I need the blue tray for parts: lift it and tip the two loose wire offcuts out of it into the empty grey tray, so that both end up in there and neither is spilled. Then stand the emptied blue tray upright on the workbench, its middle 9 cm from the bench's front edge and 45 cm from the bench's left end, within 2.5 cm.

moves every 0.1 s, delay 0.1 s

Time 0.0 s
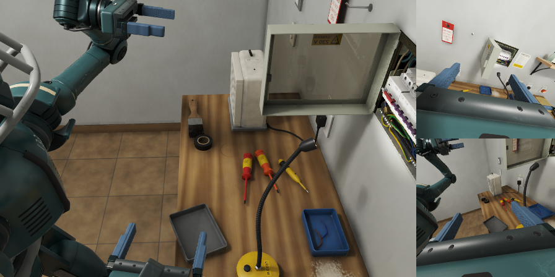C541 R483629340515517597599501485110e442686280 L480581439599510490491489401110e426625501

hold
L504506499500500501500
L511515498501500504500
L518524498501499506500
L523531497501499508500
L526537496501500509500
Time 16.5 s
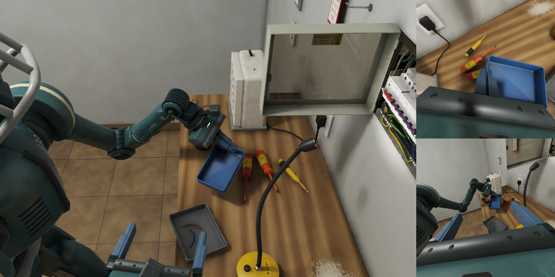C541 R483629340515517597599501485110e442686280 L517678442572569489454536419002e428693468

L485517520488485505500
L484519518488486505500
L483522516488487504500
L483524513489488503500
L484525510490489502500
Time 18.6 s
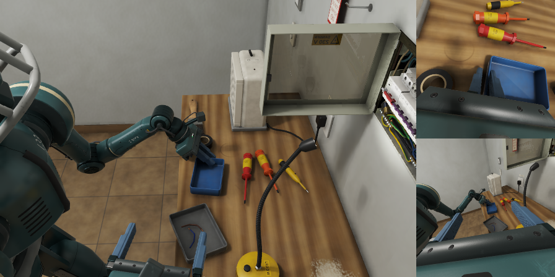C541 R483629340515517597599501485110e442686280 L502703456568573492488500401020e403704462

hold
L500499500
L498492500
L496482500500500500540
L497472501500500500540
L499466500500500500540
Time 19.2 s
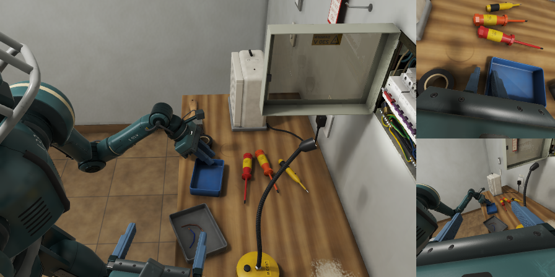C541 R483629340515517597599501485110e442686280 L501700456568573492488500401030e404703463

L501463500500500500540e524485519
L502462500501500500540e523477529
L502466500501500500540e519474531
L501472500500500500540e514477524
L501484500499500500535e508486513
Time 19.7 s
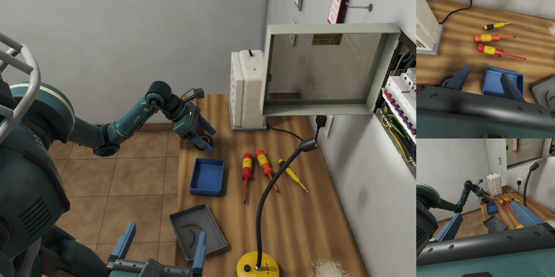C541 R483629340515517597599501485110e442686280 L502681456568573493489501401075e415694475

hold
hold
hold
hold
hold
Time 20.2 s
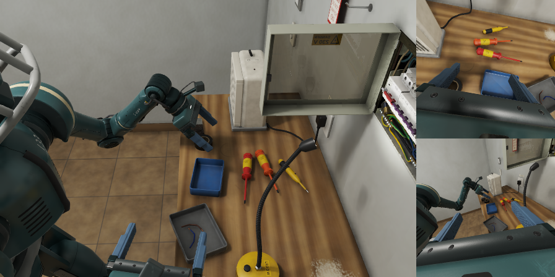C541 R483629340515517597599501485110e442686280 L502677456568573492489500401110e417691478

hold
hold
hold
hold
hold
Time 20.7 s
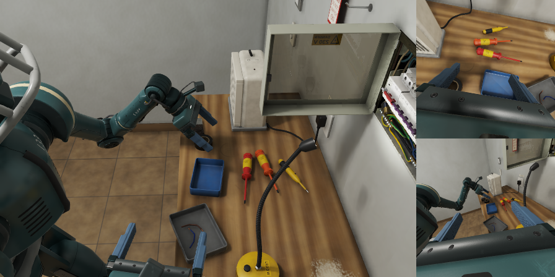C541 R483629340515517597599501485110e442686280 L502677456568573492489500401110e417691478

hold
hold
hold
hold
hold
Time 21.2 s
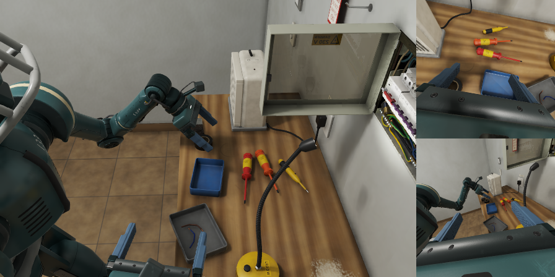C541 R483629340515517597599501485110e442686280 L502677456568573492489500401110e417691478

done
